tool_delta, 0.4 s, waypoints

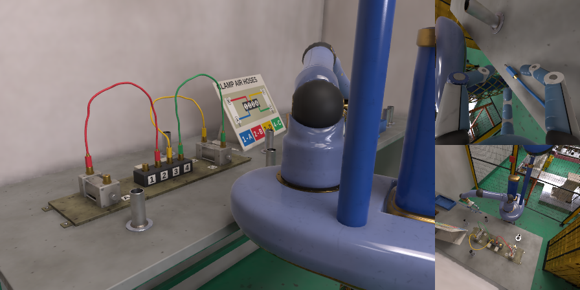R 348 371 1153, -55 65 -53, 46 76 46, 51, tips 0 -34 147, 29 17 147, -29 17 147. Base. Camera 428, 0 29 96, 100 1 0

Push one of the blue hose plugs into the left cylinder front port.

R494505526500500500487t500507500i494496500m507496500 B500500500
